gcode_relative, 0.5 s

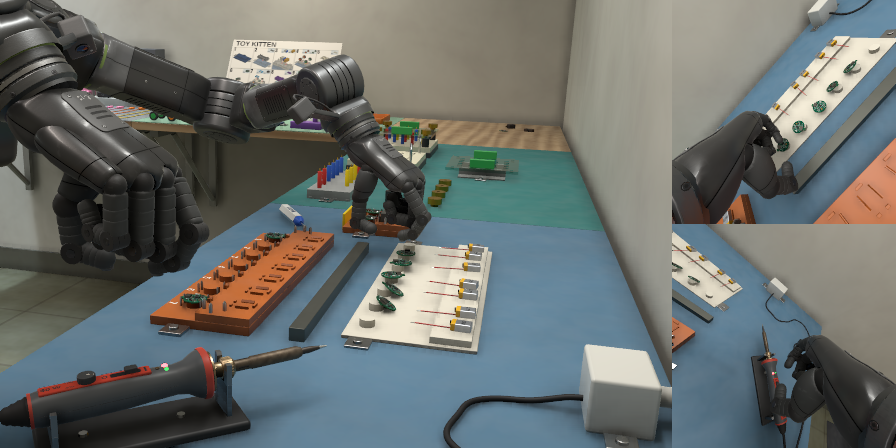R 467 -257 892, 0 0 -100, 100 0 0, 15, tips 17 26 107, 18 68 108, 6 43 74, -10 40 66, -22 39 60. L 582 211 808, -1 -1 -100, -96 28 1, 18, tips 17 -24 107, 17 -70 108, 6 -44 74, -10 -40 66, -22 -39 59. Base. Camera 726 -719 1066, -22 94 -25, 97 23 3

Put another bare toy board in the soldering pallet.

T1 G91 G1 X-0.3 Y-0.3 Z0.1 A0.0 B0.0 C0.0 S15.0
T2 G91 G1 X15.8 Y0.0 Z-8.3 A0.1 B0.3 C7.4 S18.0
